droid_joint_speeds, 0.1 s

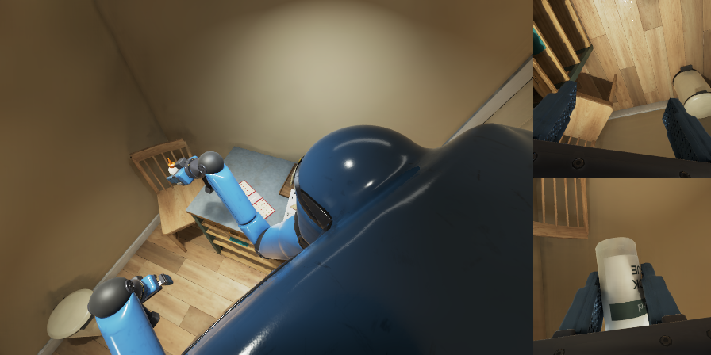R joints 3 15 123 20 -85 -16, 627 -171 388, 78 29 -56, -35 94 0, 41. L joints -17 -2 125 -1 -112 6, 424 120 202, 19 -4 -98, 17 99 -1, 94. Torso joints 830. Base. Head -50 50. Camera 86 -56 901, 41 -49 -77, -77 -64 0

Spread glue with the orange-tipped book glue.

[-0.01, 0.02, -0.04, -0.01, 0.01, 0.00, 0.64, 0.02, 0.02, -0.03, 0.01, 0.01, -0.01, 0.00, 0.000, -0.125, -0.041, -0.01, 0.00, 0.00]
